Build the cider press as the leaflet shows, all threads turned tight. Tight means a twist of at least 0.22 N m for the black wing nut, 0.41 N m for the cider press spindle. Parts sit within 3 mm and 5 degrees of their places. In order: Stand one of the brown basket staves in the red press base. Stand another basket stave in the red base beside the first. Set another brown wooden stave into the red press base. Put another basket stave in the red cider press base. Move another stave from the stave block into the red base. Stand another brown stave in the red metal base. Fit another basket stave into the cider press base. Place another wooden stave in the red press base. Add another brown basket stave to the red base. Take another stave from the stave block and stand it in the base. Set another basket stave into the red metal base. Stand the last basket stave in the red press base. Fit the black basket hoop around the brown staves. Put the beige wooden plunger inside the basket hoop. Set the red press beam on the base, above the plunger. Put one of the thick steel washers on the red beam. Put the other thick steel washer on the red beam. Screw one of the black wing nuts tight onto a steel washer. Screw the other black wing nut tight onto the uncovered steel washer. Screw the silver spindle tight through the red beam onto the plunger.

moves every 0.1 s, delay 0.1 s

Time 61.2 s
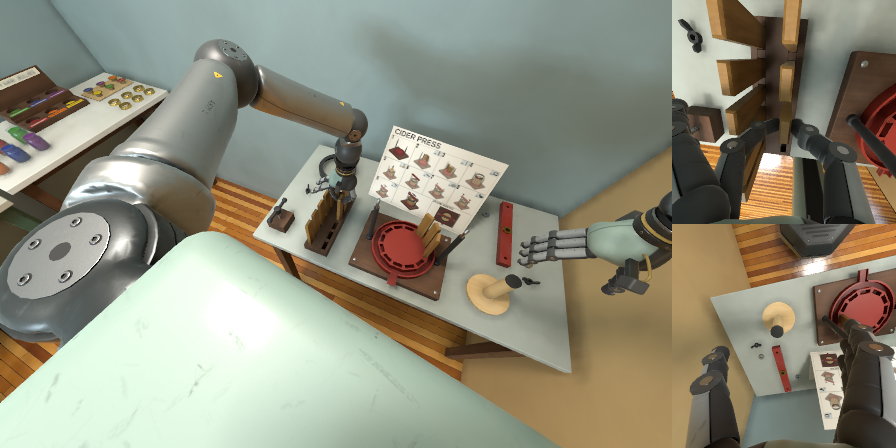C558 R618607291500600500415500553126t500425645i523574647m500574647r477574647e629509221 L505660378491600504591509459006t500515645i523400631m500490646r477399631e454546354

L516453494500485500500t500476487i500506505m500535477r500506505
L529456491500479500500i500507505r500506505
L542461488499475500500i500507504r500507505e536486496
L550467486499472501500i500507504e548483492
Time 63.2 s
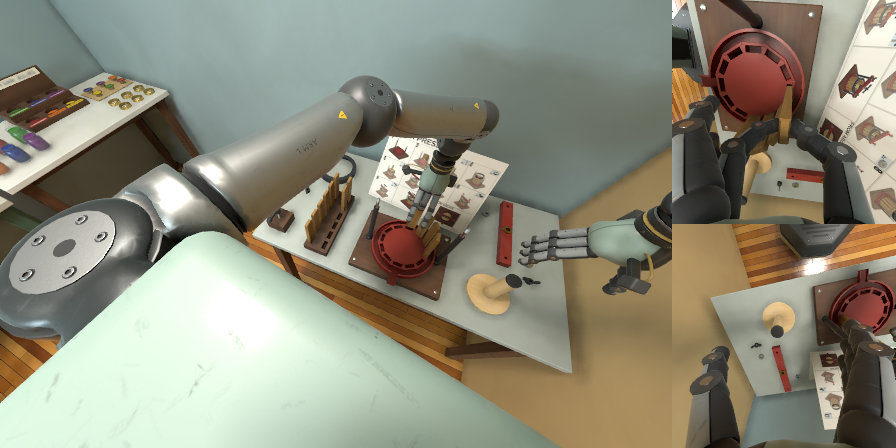C558 R618607291500600500415500553126t500425645i523574647m500574647r477574647e629509221 L571646360496600492542509590005t500513644i523422645m500491646r477414642e511550332

hold
hold
hold
L496499498
hold
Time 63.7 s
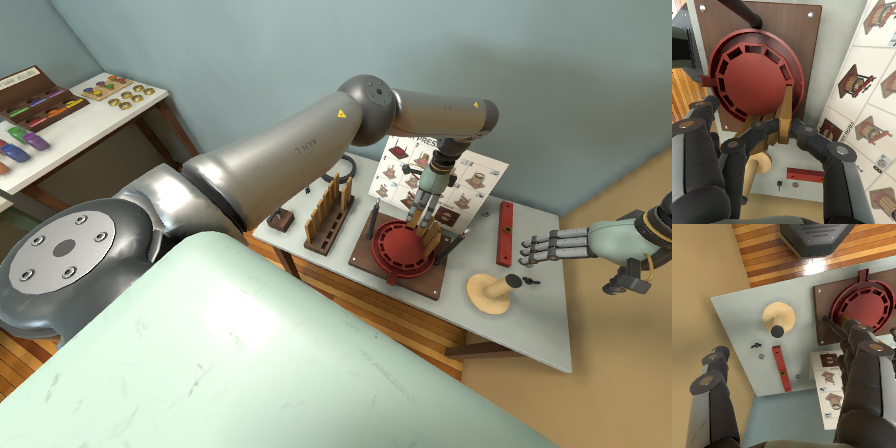C558 R618607291500600500415500553126t500425645i523574647m500574647r477574647e629509221 L571646360496600492542509590005t500513644i523422645m500491646r477414642e511550332

hold
L497499499
hold
hold
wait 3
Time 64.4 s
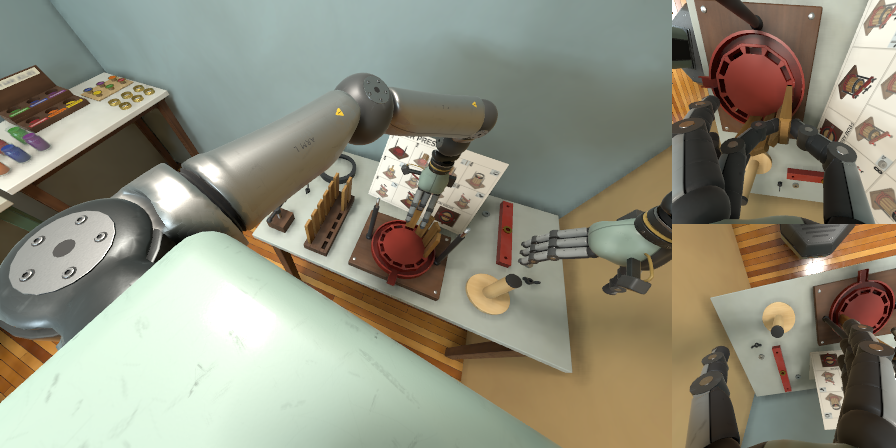C558 R618607291500600500415500553126t500425645i523574647m500574647r477574647e629509221 L571646360496600492542509590005t500513644i523422645m500491646r477414642e510549332

L499501498
L500502497501499501500
L500502497
L499501497501500501500
L498501498501500501500
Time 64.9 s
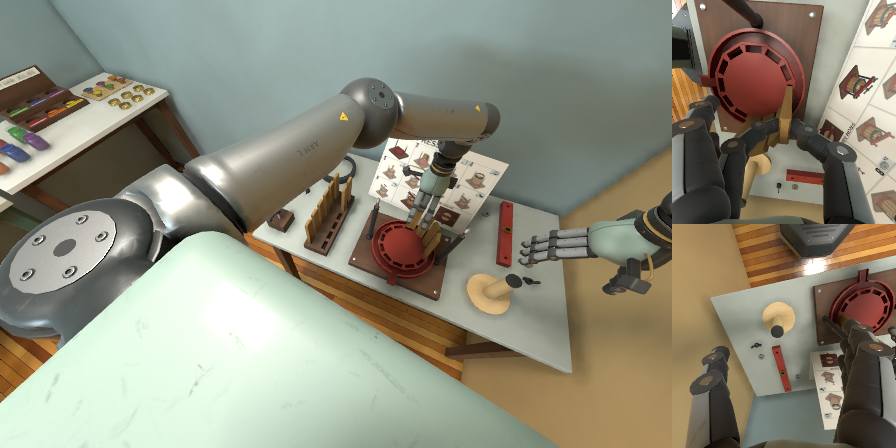C558 R618607291500600500415500553126t500425645i523574647m500574647r477574647e629509221 L571647359495600493541509591005t500513644i523422645m500491646r477414642e512550331

L498501498
L498501498
hold
hold
